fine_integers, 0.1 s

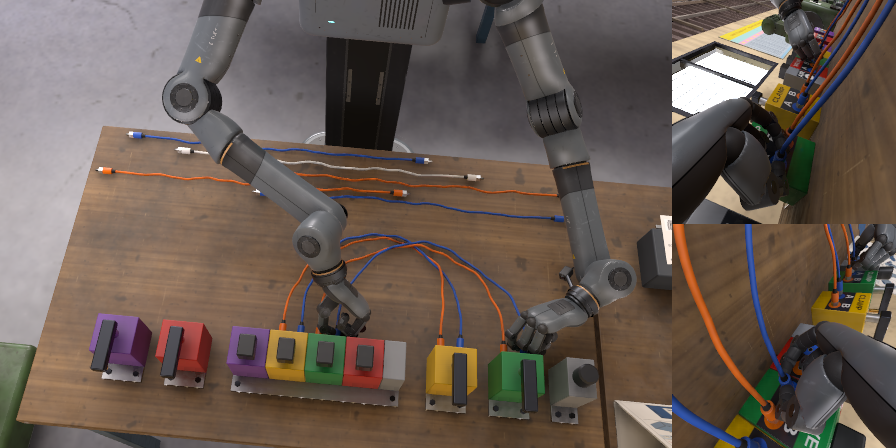R 672 -7 40, 69 -24 -69, 10 97 -24, 0, tips 14 34 107, 25 56 109, 6 45 63, -14 42 56. L 665 348 40, 70 -29 -65, -16 82 -54, 0, tips 11 -35 106, 25 -55 108, 6 -45 63, -14 -43 57. Base. Camera 993 -3 1234, -43 -2 -90, -10 99 2
67154,-698,3999,64,23526,-3359,33,1399,3352,10688,2471,5553,10874,560,4517,6344,-1353,4248,5605,66526,34772,3974,-4719,23140,-6115,0,1125,-3538,10570,2464,-5467,10833,560,-4499,6326,-1359,-4324,5651,0,0,0

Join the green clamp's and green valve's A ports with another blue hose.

67723,-558,3786,-9,23562,-3328,0,2316,6419,8476,2271,2766,8311,560,4515,6353,-1352,4251,5597,67519,34608,4169,-4686,23088,-6143,0,2320,-6505,8623,2275,-2721,8359,560,-4497,6335,-1361,-4320,5659,6,0,5
